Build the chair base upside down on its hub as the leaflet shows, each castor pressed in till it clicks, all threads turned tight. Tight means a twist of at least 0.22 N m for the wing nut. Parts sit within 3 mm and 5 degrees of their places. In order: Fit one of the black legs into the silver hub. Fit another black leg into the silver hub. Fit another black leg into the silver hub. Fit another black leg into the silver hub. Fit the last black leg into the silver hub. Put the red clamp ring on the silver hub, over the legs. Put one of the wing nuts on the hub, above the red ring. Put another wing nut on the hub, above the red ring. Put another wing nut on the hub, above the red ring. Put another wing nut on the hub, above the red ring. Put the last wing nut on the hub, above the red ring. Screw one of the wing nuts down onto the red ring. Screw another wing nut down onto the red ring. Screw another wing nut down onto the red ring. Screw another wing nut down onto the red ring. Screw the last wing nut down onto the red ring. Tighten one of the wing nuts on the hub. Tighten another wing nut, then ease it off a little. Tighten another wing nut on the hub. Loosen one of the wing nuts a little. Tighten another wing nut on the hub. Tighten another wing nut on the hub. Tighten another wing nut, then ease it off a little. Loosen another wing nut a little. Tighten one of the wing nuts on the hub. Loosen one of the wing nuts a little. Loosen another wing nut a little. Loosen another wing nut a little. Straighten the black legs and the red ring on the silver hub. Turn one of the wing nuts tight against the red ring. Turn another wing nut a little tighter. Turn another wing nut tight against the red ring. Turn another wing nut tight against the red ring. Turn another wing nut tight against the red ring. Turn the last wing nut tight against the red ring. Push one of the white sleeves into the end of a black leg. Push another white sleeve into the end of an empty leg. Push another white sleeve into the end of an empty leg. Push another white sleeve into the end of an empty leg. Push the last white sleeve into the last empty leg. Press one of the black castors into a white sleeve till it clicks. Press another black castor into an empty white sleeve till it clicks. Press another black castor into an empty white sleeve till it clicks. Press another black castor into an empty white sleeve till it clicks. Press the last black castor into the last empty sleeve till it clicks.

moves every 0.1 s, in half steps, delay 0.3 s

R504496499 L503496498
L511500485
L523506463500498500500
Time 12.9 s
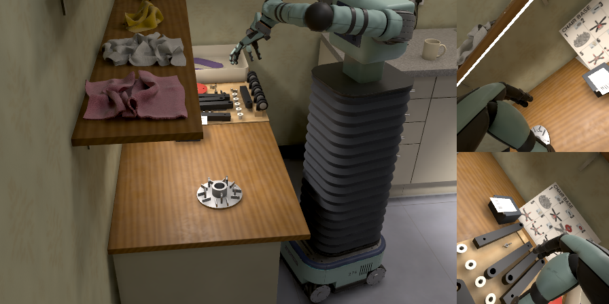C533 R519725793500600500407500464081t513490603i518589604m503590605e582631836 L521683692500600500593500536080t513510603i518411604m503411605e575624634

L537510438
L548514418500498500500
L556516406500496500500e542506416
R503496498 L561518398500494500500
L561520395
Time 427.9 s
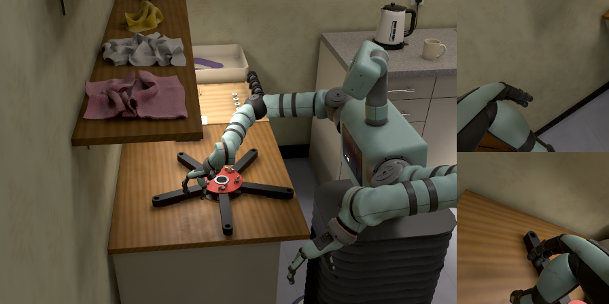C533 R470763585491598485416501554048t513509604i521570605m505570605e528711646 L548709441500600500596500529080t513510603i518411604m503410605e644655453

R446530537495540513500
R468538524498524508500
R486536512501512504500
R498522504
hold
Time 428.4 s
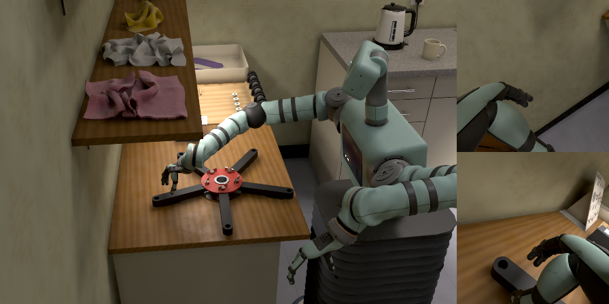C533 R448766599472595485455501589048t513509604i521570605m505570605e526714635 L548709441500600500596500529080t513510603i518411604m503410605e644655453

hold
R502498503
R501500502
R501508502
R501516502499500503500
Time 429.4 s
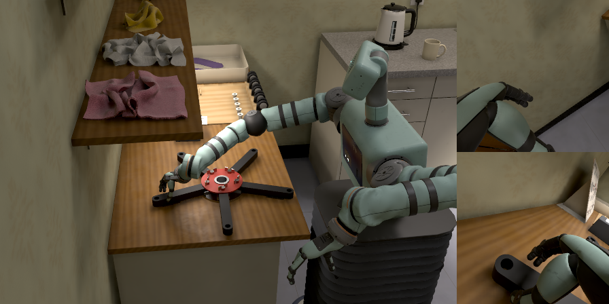C533 R445776600468594486459500591048t513509604i521570605m505570605e526718630 L548709441500600500596500529080t513510603i518411604m503410605e644655453

R496500515
R497498517
R497496514
R498496511
R500496510
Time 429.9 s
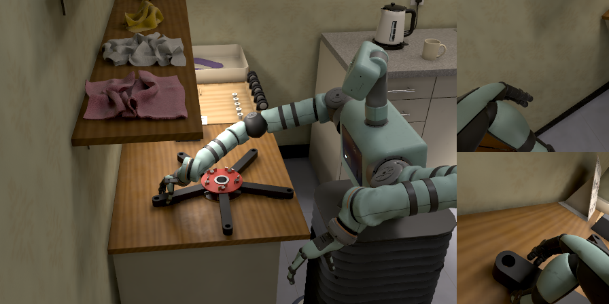C533 R444779601468594486459500591048t513509604i521570605m505570605e527719629 L548709441500600500596500529080t513510603i518411604m503410605e644655454

hold
R502498506t500505501
Rt500506501
Rt500507501
R503498498
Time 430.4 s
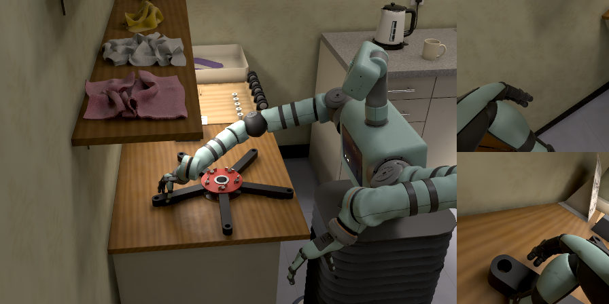C533 R444779603468594486459500591053t513505604i521570605m505570605e527719630 L548709441500600500596500529080t513510603i518411604m503410605e644655454

R505498494t500508500
R505498497
Rt500505499
hold
hold
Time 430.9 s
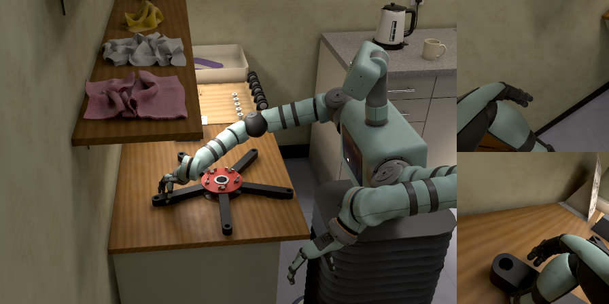C533 R444779602468594486459500591049t513509605i521570605m505570605e527719630 L548709441500600500596500528080t513510603i518411604m503410605e644655453

R504496499
Rt500502500
R503496505
R501496509t499500500
R498496508
R498496508t499501500
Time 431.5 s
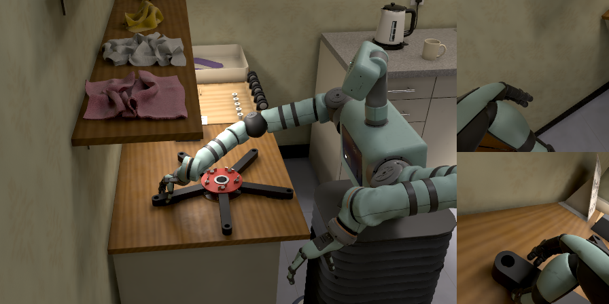C533 R444779602468594486459500591046t513512604i521570605m505570605e527719630 L548709441500600500596500528080t513510603i518411604m503410605e644655454

Rt500502500
hold
hold
hold
R504496499t500504500
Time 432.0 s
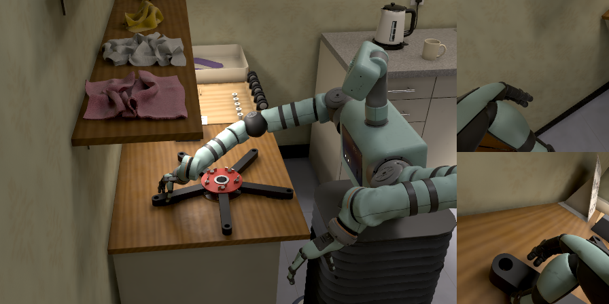C533 R444779603468594486459500591050t512507604i521570605m505570605e527719630 L548709441500600500596500529080t513510603i518411604m503410605e644655454

R507496495
Rt500504500
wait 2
R503498501499502498500
Rt500501500
R501498504
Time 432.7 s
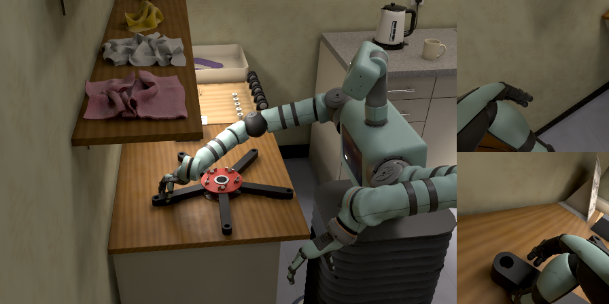C533 R444779602468594486459500591047t513510605i521570605m505570605e527719630 L548709441500600500596500528080t513510603i518411604m503410605e644655454

R498498511t500499500
R498498511
R500496510
hold
R502498506
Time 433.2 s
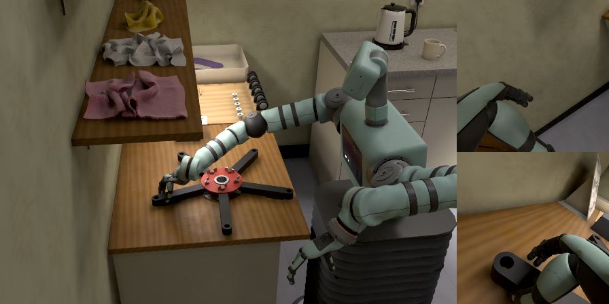C533 R444779603469594486460500592048t512509605i521570605m505570605e527719629 L548709441500600500596500528080t513510603i518411604m503410605e644655454

hold
Rt500504500
R503496498
R505496494t500505499
R507498495
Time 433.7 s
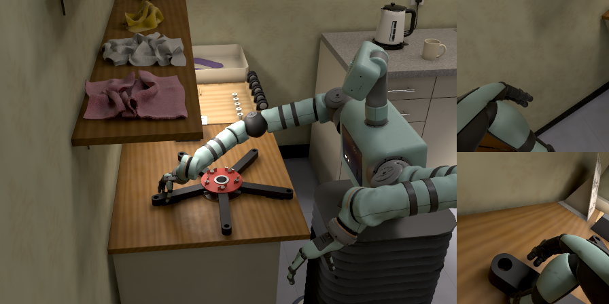C533 R444779604469594486460500592051t513507605i521570605m505570605e527719630 L548709441500600500596500528080t513510603i518411604m503410605e644655454

hold
R503496501t500501500
hold
Rt500500501
Rt500498501
R502490503
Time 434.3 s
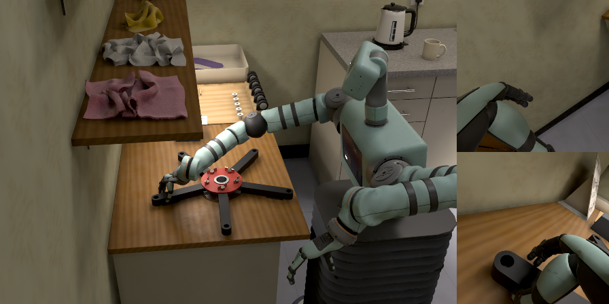C533 R444779603469594486460500592047t513511604i521570605m505570605e527720629 L548709441500600500596500528080t513510603i518411604m503410605e644655454

R501476502
R503458501t500506500i499494500m500495500
R504438502t500511500i499489500m500489500
R506420505500492500500t500503500i500498500m500498500e494458531
R515410511501480497500t500500499i500499500m500499500
R525416519502466496500t500504500i500496500m500496500
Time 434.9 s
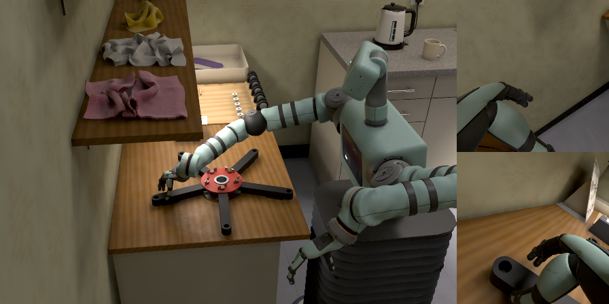C533 R444774602469594486460500592046t513510605i520569605m505569605e526718631 L548709441500600500596500528080t513510603i518411604m503410605e644655454

R531436525504452495500t500505500i500496500m500497500
R536460528504442492500t500501500m500499500
R540480531506436491500t500501500i500498500m500499500
R540492531507432493500t500506499i500496499m500497499
R542496529507430495500t500502500i500499500m500498500
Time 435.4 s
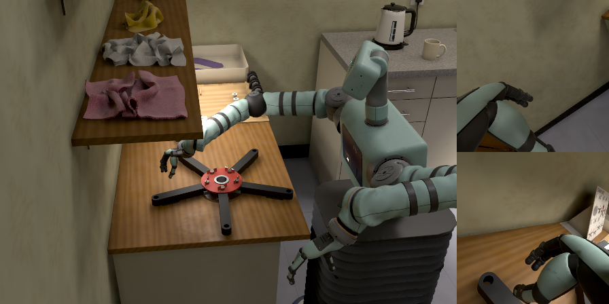C533 R449753606475595481439499579030t513518605i520561606m505561605e528707648 L548709441500600500596500528080t513510603i518411604m503410605e644655453

R543498531507432495500t500503500i500498500m500499500
R543498531507432495500t500498500i500501500e542484558
R542498529508430497500e542482551
R542498529507430500500
R544496528507432500500
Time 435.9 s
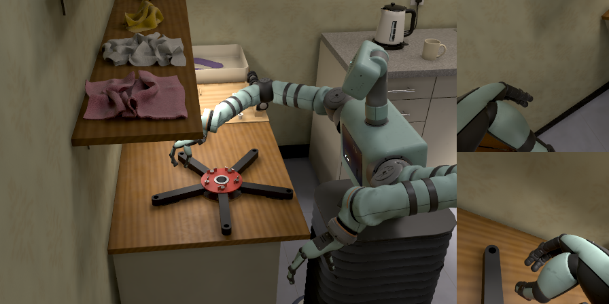C533 R461751613493597478404499527025t513521604i520558605m505559605e539704670 L548709441500600500596500528080t513510603i518411604m503410605e644655453

R544498528507432500500
R544498528507432503500
R545498530505432504500
R545498530505432504500
R544498528506430505500
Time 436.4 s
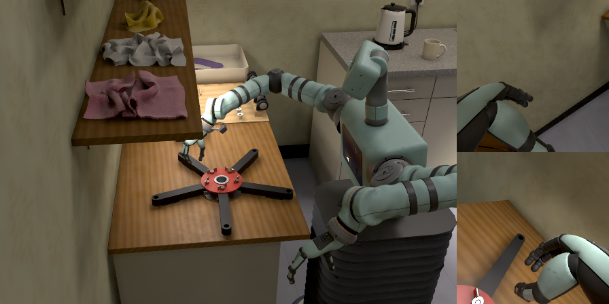C533 R473751621506599487407500463027t513519604i520559605m505559605e550700681 L548709441500600500596500528080t513510603i518411604m503410605e644655453

R544498528505430507500
R544498528503432505500
R543498527503436505500
R539500524502442506500
R532498522501452504500
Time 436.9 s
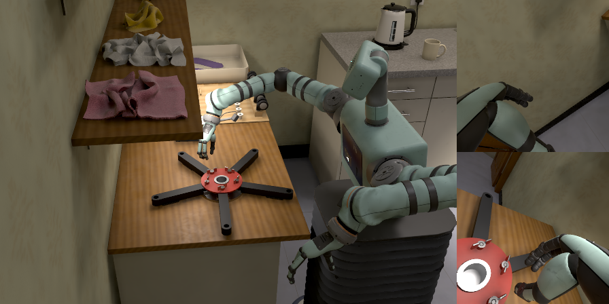C533 R485751630505600497450500414027t513519604i520559605m505559605e556702686 L548709441500600500596500528080t513510603i518411604m503410605e644655453

R526498516499464503500
R516498509501476502500
R508498504
R503498501500498500500
hold
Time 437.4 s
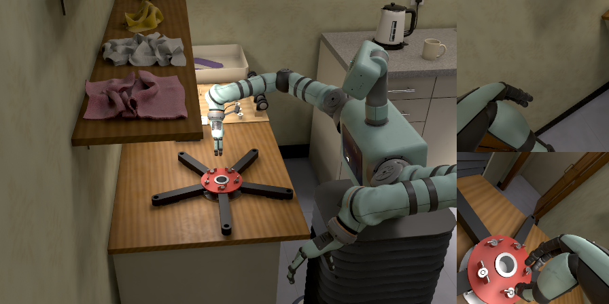C533 R494751636500600500497500400027t513519604i520559605m505559605e558703688 L548709441500600500596500528080t513510603i518411604m503410605e644655453

hold
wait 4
R503500491500514500500
R505504482500532500500
R505508475500548500500
R506510469500558500500
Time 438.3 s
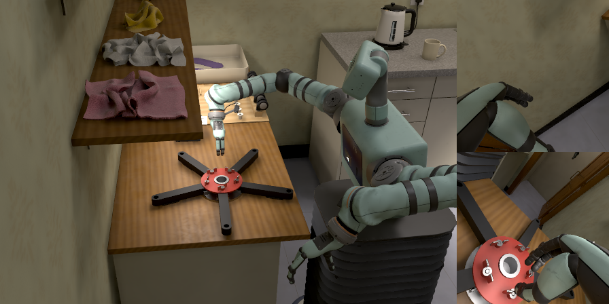C533 R494751636500600500502500400027t513519604i520559605m505559605e558703688 L548709441500600500596500528080t513510603i518411604m503410605e644655453

R506512467500564500500
R504514463501568502500
R506514462499570503500
R507512461498572501500t500502500i500498500m500498500
R506512459498570501500i500499500m500499500
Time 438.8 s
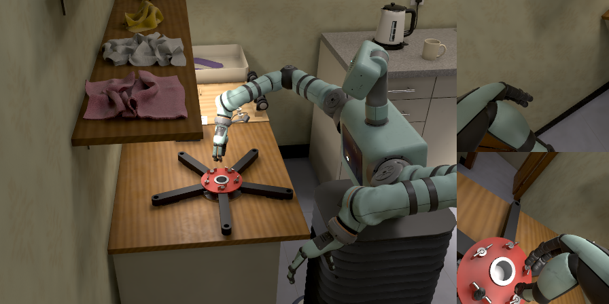C533 R495754629501600501456501410027t513519604i520559605m505559605e563700691 L548709441500600500596500529080t513510603i518411604m503410605e644655453

R504512461499570503500t500507499i500497500m500498500
R504512463499572503500t499500500i500501500m500501500
R504512463501570502500t500504500i500498500m500498500
R503514466501562502500t500499500i500499500
R502516472502552503500t500502500m500499500
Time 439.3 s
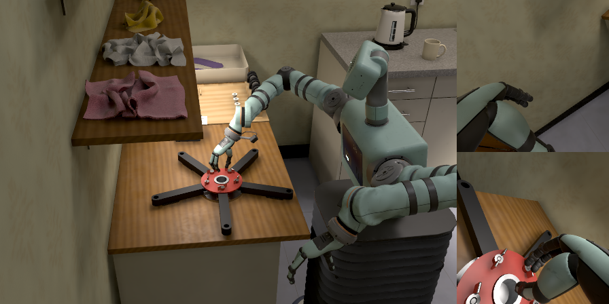C533 R496759618501600500409501458023t513522604i520557605m505558605e559702688 L548709441500600500596500529080t513510603i518411604m503410605e644655453

R504522481501538502500t500498500m500499500
R504524488501524502500
R502514496503512501500
hold
R503498501500500500500
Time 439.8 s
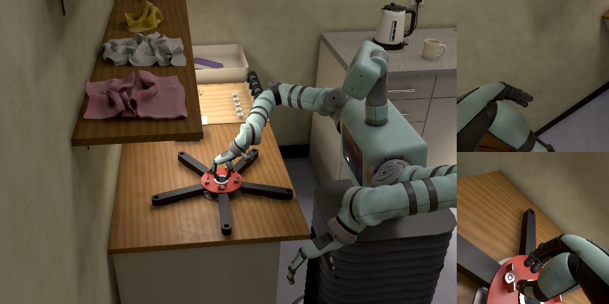C533 R497764610500600499401500510020t513524604i520556605m505556605e547713678 L548709441500600500596500528080t513510603i518411604m503410605e644655453

hold
hold
R501506502
R501514502500502500500e498504497
R503516501500504500500
R503514501
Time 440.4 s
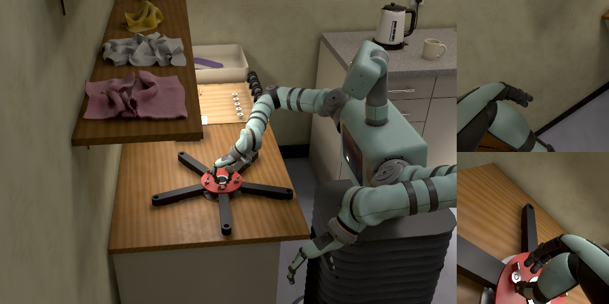C533 R497766609500600500401500515021t513522604i520556605m505556605e546715676 L548709441500600500596500528080t513510603i518411604m503410605e644655453

R501512502
R501508502500498500500
R501502502500480500500
R501498502500460500500
R499496503498448501500
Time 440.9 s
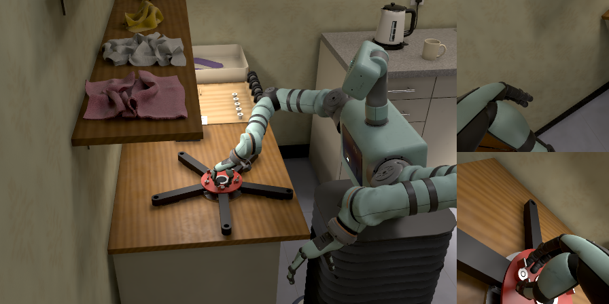C533 R497771609500600500401500517021t513522604i520556605m505556605e546717675 L548709441500600500596500528080t513510603i518411604m503410605e644655453

R501496504498442501500
R499496503500440500500
R498498501499440498500t498506499i500497499m500498499
R500498500499440498500t496511498i500494499m500496499
R501498497500438500500t495513497i501493499m500495499
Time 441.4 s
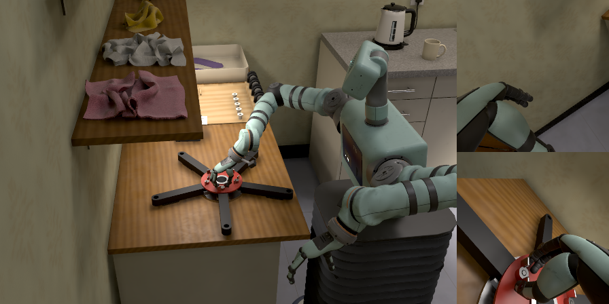C533 R497772609500600501402500480023t515521604i519557605m505556605e551713681 L548709441500600500596500528080t513510603i518411604m503410605e644655453

R502498496498438501500m500497499
R502496496498440501500
R501496497500452500500t497504499i500495499
R501496497500466500500t499502500i500497499m500501501
R502496499500480500500t500501500m500502501
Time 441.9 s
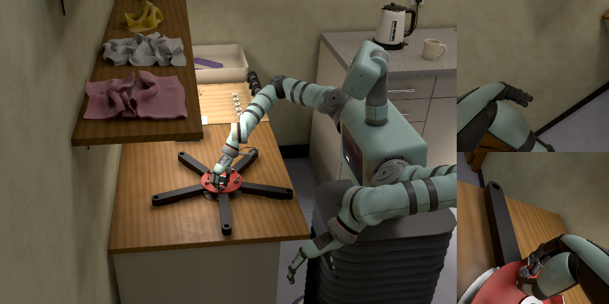C533 R496772609500600500429500429014t516527603i519556605m505551604e553707683 L548709441500600500596500528080t513510603i518411604m503410605e644655453

R503498501500496500500t500501500i500499500m500501501
R504498502500522500500t500501500i500499500m500499500
R504498502500542500500i500501500m500499499
R503494501501540502500t500499500m500500499
R503492501501530502500t500498500i500503500m500502500
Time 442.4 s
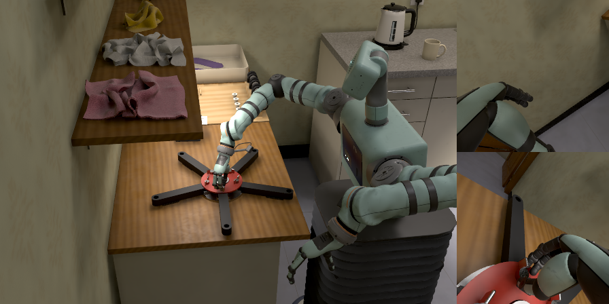C533 R496772608500600500450500413014t514527604i520554605m505552604e552706683 L548709441500600500596500528080t513510603i518411604m503410605e644655453

R501494502500516500500t500497500i500503500m500503500
Rt499493500i500506500m500507501
Rt499493500m500507501
Rm500506501
R502494499t500497500
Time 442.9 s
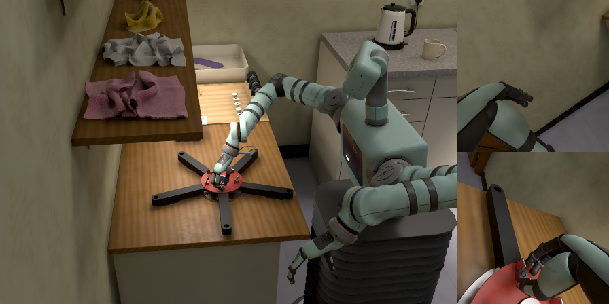C533 R496771609500600500427500432017t514525604i520557605m505553604e553706683 L548709441500600500596500528080t513510603i518411604m503410605e644655453

R503484501m500502501
R503472501500502500500t500496500i500502500m500503500
R497468499500506500500t500491500i500508500m500508500
R492468498497510499500i500508500m500508500
R479474498496522498500
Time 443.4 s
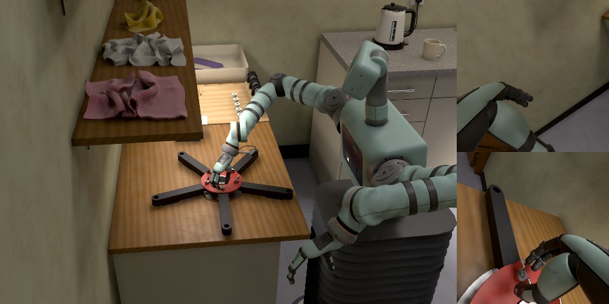C533 R496770609500600500427500432030t513518604i520561605m505561605e553705684 L548709441500600500596500528080t513510603i518411604m503410605e644655453

R469482497495536496500
R458488495492548496500e475506478
R448494495491558497500
R442496494489564498500
R441496492487566499500
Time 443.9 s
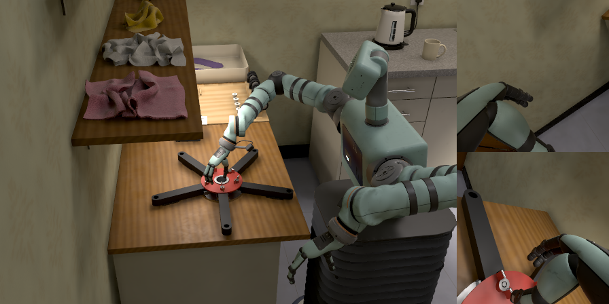C533 R492763608502600497416500446047t513510604i520569605m505569605e551703682 L548709441500600500596500528080t513510603i518411604m503410605e644655453

R441496492488566501500
R441496492489566502500
R442498494491566504500
R442498494490568507500
R443498491490568507500e462514431
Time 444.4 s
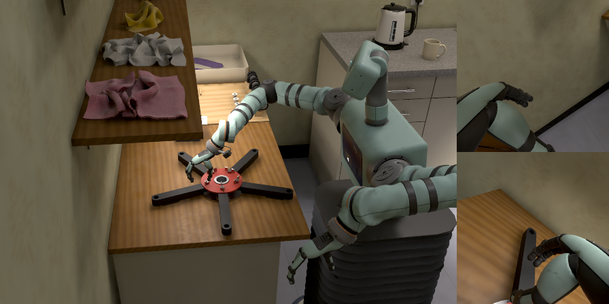C533 R475762606500599485400500503048t513509604i520570605m505569605e542708672 L548709441500600500596500529080t513510603i518411604m503410605e644655453

R443498491491566508500e462510424
R446500491492564510500e465512417
R447502490492564510500
R453514491494556509500
R462528494497544509500
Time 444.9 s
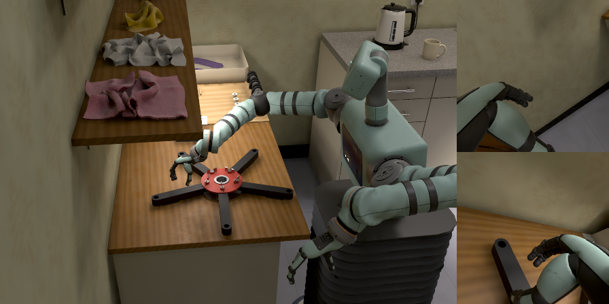C533 R458762603484597480422500563048t513509604i520570605m505569605e531712655 L548709441500600500596500529080t513510603i518411604m503410605e644655453

R479536498500530507500
R490536500501516504500
R497522502499506503500
hold
hold
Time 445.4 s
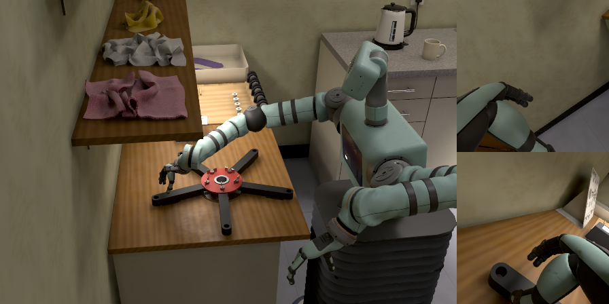C533 R446768601469594486459500591048t513509604i520570605m505569605e526717633 L548709441500600500596500529080t513510603i518411604m503410605e644655454

hold
hold
hold
R503510501
R503522501
R503524501
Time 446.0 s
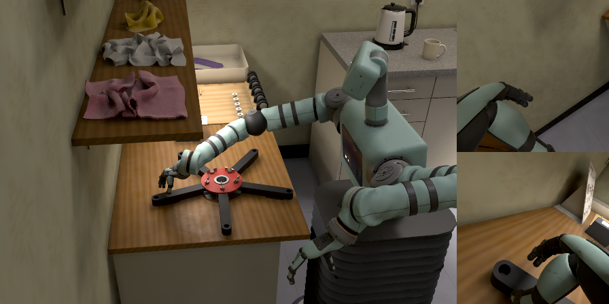C533 R445771601468594487461500592048t513509604i520570605m505569605e526718631 L548709441500600500596500528080t513510603i518411604m503410605e644655453

R504520502
R503514501
R502508503
R500504510
R497500514
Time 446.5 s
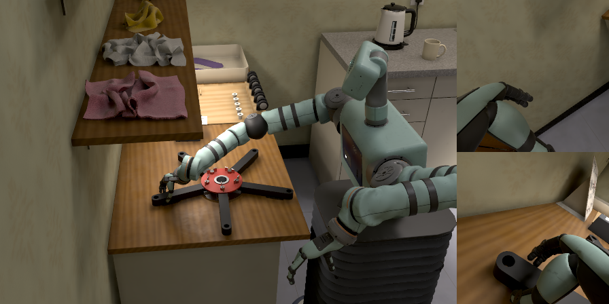C533 R445777601468594487461499592048t513509604i520570605m505569605e527721629 L548709441500600500596500528080t513510603i518411604m503410605e644655453

R497498514
R497498514
R498496511
hold
R500496507t500503501
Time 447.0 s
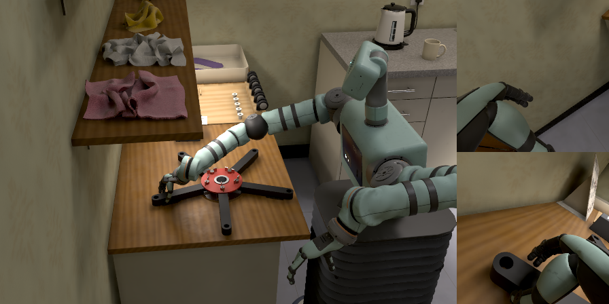C533 R444779603468594487461500592049t513509604i520570605m505569605e527721629 L548709441500600500596500528080t513510603i518411604m503410605e644655454

hold
Rt500505501
R502498503
R504498499t500507500
R505498494t500507500
Rt500507500
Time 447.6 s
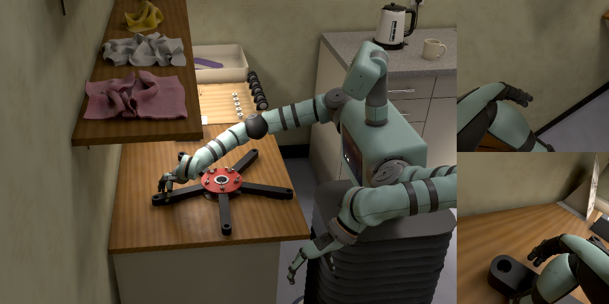C533 R443778604468594487461500592052t513505605i520570605m505569605e527721630 L548709441500600500596500529080t513510603i518411604m503410605e644655453

R504498499
hold
hold
R502498503499500498500t500502499
hold
